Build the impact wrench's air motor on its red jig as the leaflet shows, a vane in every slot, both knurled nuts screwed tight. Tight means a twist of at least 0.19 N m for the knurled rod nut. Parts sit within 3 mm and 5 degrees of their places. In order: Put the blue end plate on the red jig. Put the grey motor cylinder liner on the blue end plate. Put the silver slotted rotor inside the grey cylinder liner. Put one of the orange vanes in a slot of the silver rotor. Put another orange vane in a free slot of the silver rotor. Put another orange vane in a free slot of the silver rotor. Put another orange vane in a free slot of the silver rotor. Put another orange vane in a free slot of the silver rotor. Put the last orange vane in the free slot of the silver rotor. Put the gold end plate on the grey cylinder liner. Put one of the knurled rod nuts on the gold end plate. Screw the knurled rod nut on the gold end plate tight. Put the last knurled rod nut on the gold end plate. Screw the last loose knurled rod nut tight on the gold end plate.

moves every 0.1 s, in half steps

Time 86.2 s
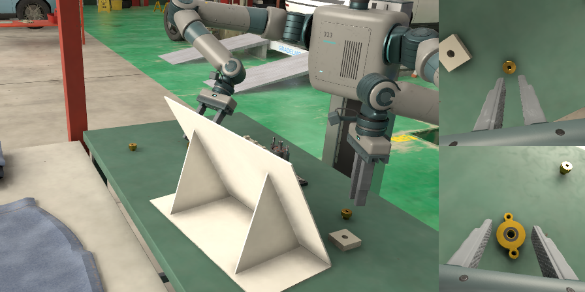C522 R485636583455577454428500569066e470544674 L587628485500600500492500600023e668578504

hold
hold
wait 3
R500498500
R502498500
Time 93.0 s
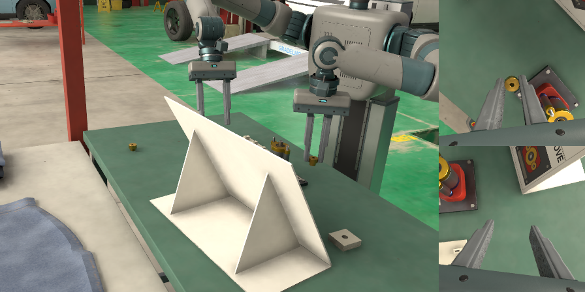C522 R499607549509592463403501477060e482517654 L562612510500600500400500503024e647560502

R374518548521500507500 L446454576500396500500e433466510
R376522548521500507500e490526501 L448458576500398500500e435454513
R376526550521500507500e486540498 L452466572500404500500e439454515
R376528548521502505500e487548492 L458476561500414500500e448464518
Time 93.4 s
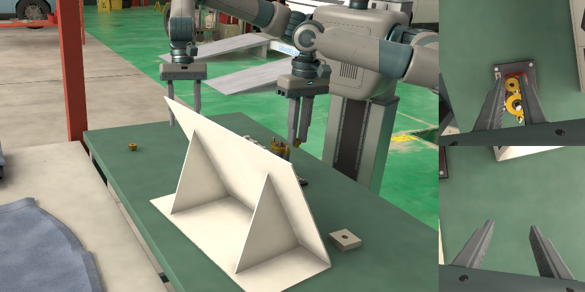C522 R477611557506597475403500477060e480521656 L554605522501600499415500448024e637552504

R378530548521502505500e488552488 L470494545502430502500
R378534548521500507500e496544474 L480510529502448502500
R381538547521500507500 L492512515502470500500
R385540545521500507500 L499506506500486500500
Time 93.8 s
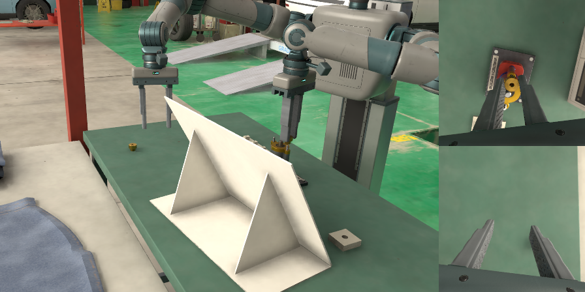C522 R456618565504599487403501477060e478529655 L550607527500600500433500425024e632551506

R393548542521500507500
R402552538519500507500
R429554528517500506500
R456548520513500504500
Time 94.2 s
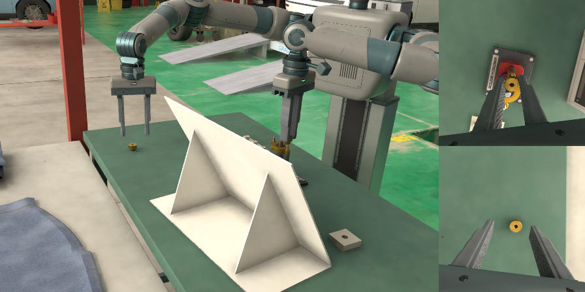C522 R440627571502600498403501477060e479539648 L550607527500600500434500425024e631551506

R483532510 L502498502
R495514505
hold
hold
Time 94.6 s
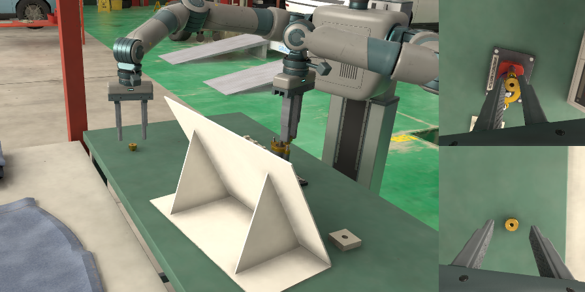C522 R439630572501600500403501477060e479542645 L550607527500600500434500425024e631551506

R502498502500500502500
hold
hold
hold
hold
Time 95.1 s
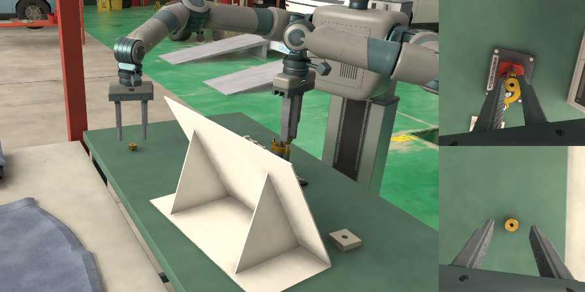C522 R439630572500600500403500477060e479542645 L550607527500600500434500425024e631551506

hold
L504498499
R504498501
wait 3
L502500502
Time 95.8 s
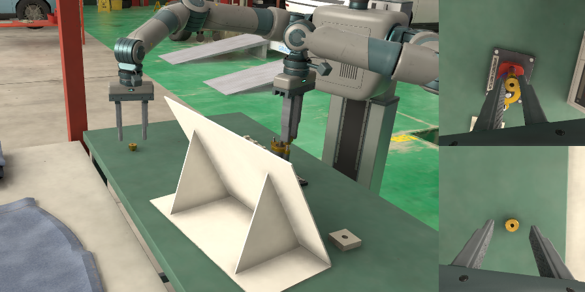C522 R439630572500600500403500477060e479542645 L550607527500600500434500425024e632551506

L503502504
L503506504
L502508502
L502514502
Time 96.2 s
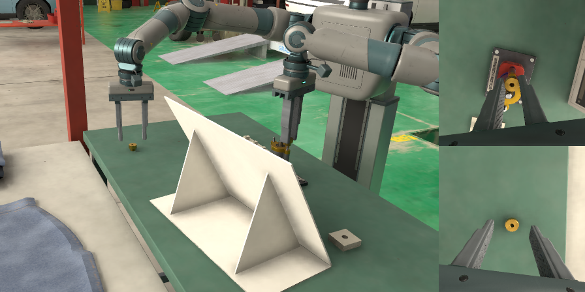C522 R439630572500600500403500477060e479542645 L550608527500600500434500425024e632552506

L502518502500504500500
L502514502500526500500
L502506500500554500500
L502500502500588500500
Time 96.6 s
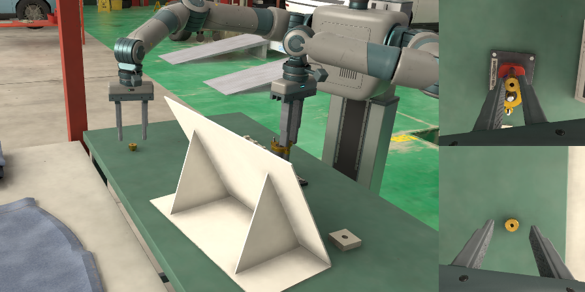C522 R439630572500600500403500477060e479542645 L550610527500600500421500438024e632553505

L502500500500612500500
L502500500500626500500
L502500500500632500500
R502496502 L500500500500632500500
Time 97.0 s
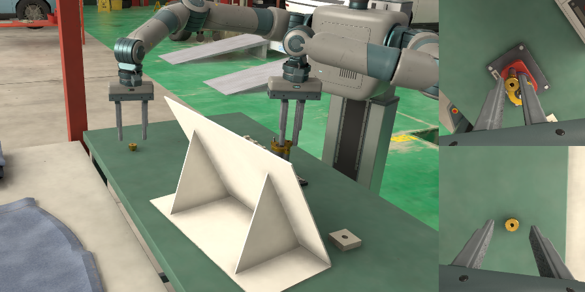C522 R439630572500600500403500477060e479542645 L550610527500600500400500506023e632554505

L500500502500632500500
L500500502500632500500
L500500502500634502500
L500500502500634502500e500502500
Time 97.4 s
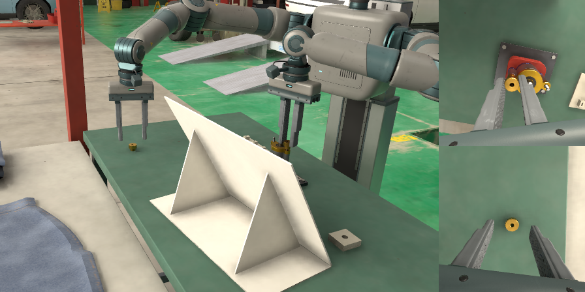C522 R439630572500600500403500477060e479542645 L550610527500600500434500575023e631555506

L500500502500634502500
L500500502500634500500
L500500502500634500500
L500500502500634500500
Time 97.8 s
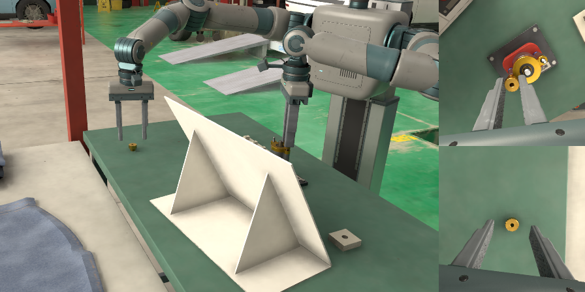C522 R439630572500600500403500477060e479542645 L550610527500600500506500600023e631555506

L500500502500632500500
L502500502500632500500
R502498502 L502500502500632500500
L502500502500634500500
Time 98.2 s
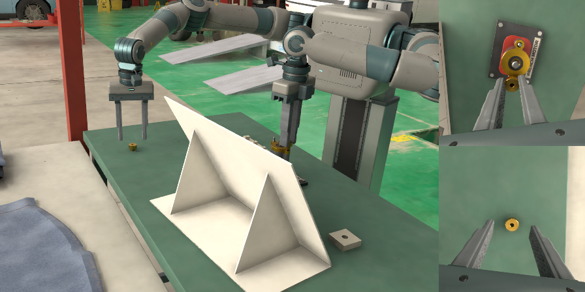C522 R439630572500600500403500477060e479542645 L550610527500600500574500567023e631556506

L502500502500634500500
L502500502500634500500
L502500502500634500500
L502500502500634500500
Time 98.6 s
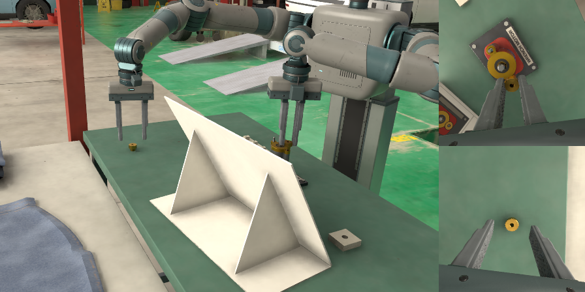C522 R439630572500600500403500477060e479542645 L550610527500600500600500494023e631556506

L502500502500634500500e496500501
L502500502500632500500
L502500502500632500500
L502500502500634500500
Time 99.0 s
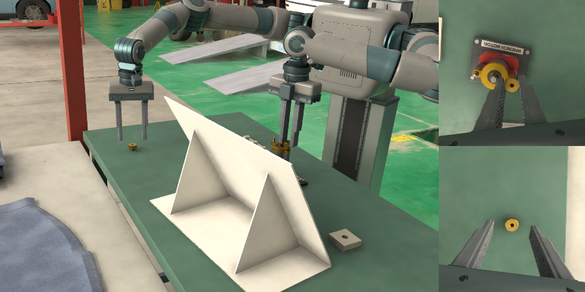C522 R439630572500600500403500477060e479541645 L550610527500600500567500426023e632556505

L502500502500632500500
L502500502500616500500
L502500502500594500500
L502500502500560500500
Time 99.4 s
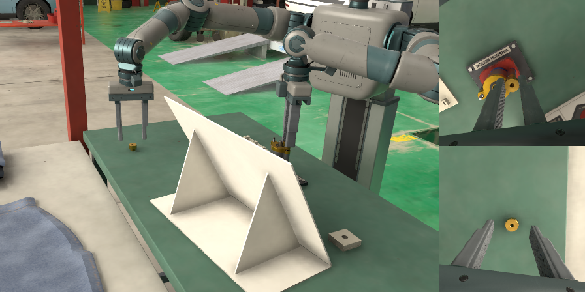C522 R439630572500600500403500477060e479541645 L550610527500600500508500400023e632556505

hold
hold
hold
hold
L502500502500472500515
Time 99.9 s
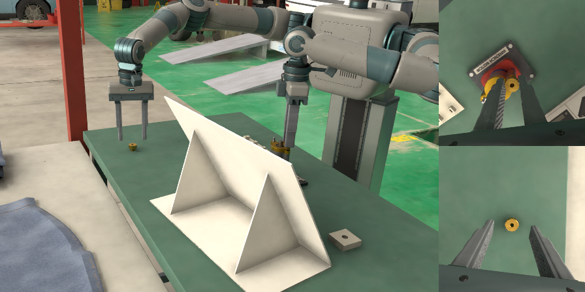C522 R439630572500600500403500477060e479541645 L550610527500600500500500400023e632556505

L502498502500442500508
L500496502500404500500
L500494502500380500500e496494501
L500496502500366500500
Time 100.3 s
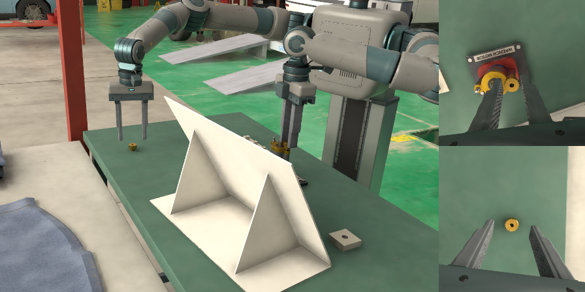C522 R439630572500600500403500477060e479541645 L550610527500600500544500410031e631556506

L502496502500360500500
L502496502500360500500
L502496500500358500500
L502498500500360500500
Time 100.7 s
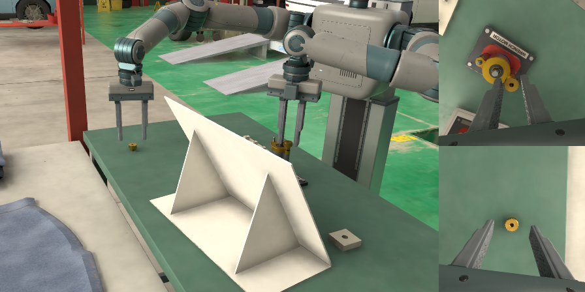C522 R439630572500600500403500477060e479541645 L550610527500600500596500471031e632556506

L500498502500358500500
Re505510491 L500498502500358500500e498496500
L500498502500358500500
L502498500498360500500
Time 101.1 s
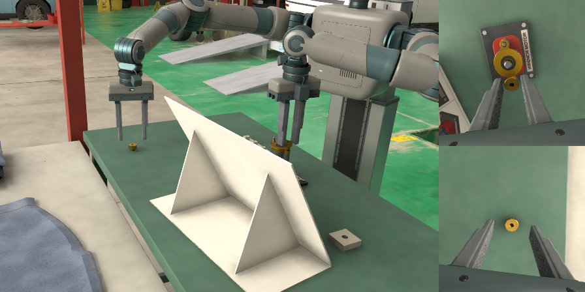C522 R439630572500600500403500477060e479541645 L550610527500600500586499552031e631555506

L502498500500360500500
L502498502500360500500
L502500502500358502500
L502498502500358500500
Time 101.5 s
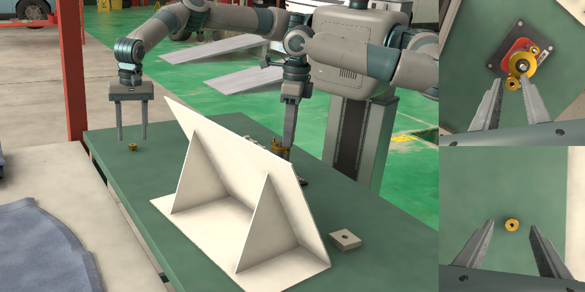C522 R439630572500600500403500477060e479541645 L550610527500600500520500598031e632555506

L502498502500358500500
L502498502500360500500
L502498502500360500500e498496500
L502498502500360500500
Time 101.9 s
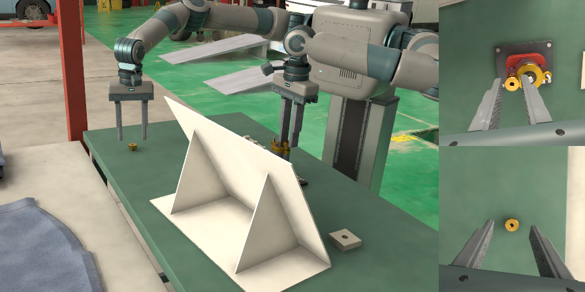C522 R439630572500600500403500477060e479541645 L550610527500600500441500581031e632555505

L502498502500358500500
L502500502500358500500
L500500500500358500500
L500498500500360500500e492492503
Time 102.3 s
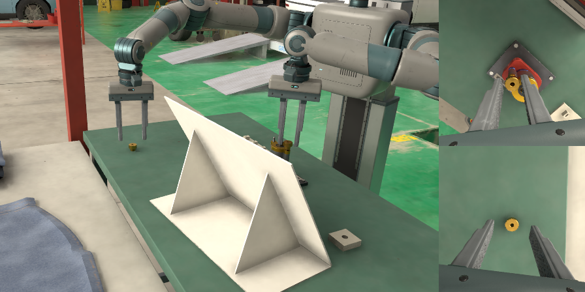C522 R439630572500600500403500477060e479541645 L550610527500600500402500521031e632554505

L500498502500362500500
L502496502500378500500
L502496502500400500500
L502498502500436498500
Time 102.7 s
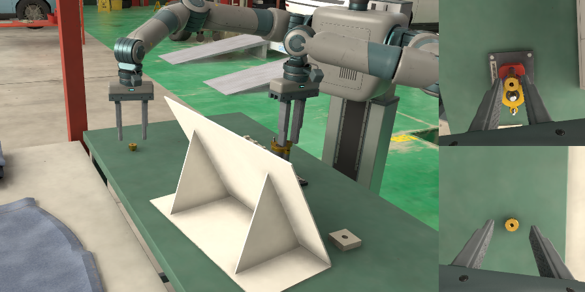C522 R439630572500600500403500477060e479542645 L550610527500600500419500441031e632553505

hold
hold
L502498500500498500500
hold
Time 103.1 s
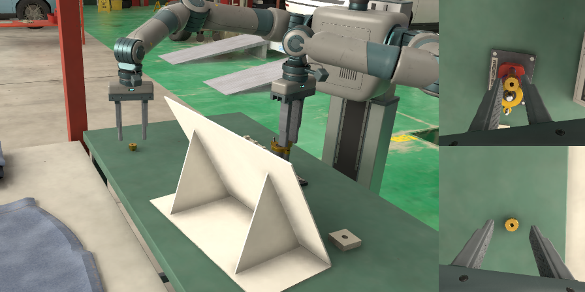C522 R439630572500600500403500477060e479542645 L550610527501600500428500431031e632553506

hold
hold
L500498502500526500480
L500498502500556500500
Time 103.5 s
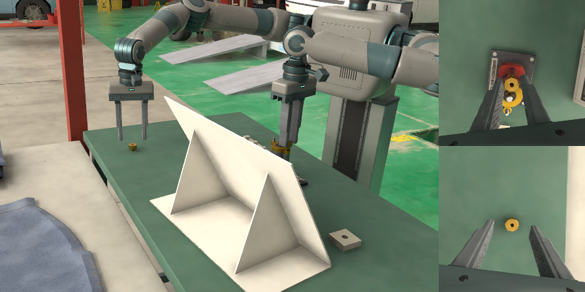C522 R439630572500600500403500477060e479542645 L550610527500600500426500432023e632553506

L500498502500592500500
L500498502500614502500
L500498502500628502500
L500498502500632500500
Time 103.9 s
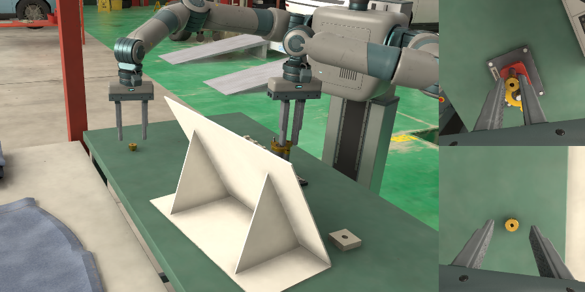C522 R439630572500600500403500477060e479542645 L550610527500600500401500486023e632554506

L500498502500634500500
L500498502500634500500
L500498502500634500500
L502498502500634500500e500498500
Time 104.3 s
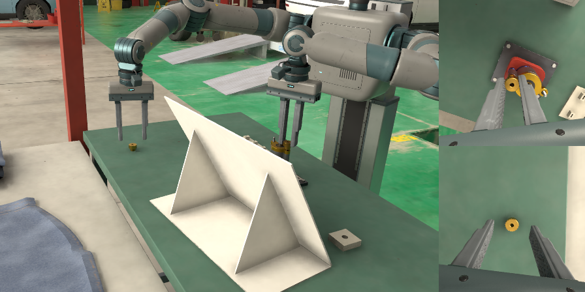C522 R439630572500600500403500477060e479542645 L550610527500600500420501560023e631555506

L502498502500634500500
L502498502500634500500
L502498502500634500500
L502498502502634500500
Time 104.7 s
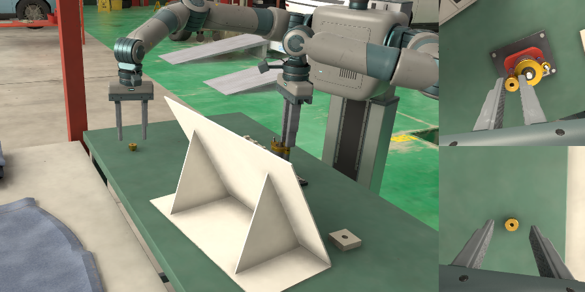C522 R439630572500600500403500477060e479542645 L550610527500600500486500599023e632554506

L502500502500634500500
L502500502500634500500
L502500502500634500500
L502500502500634500500
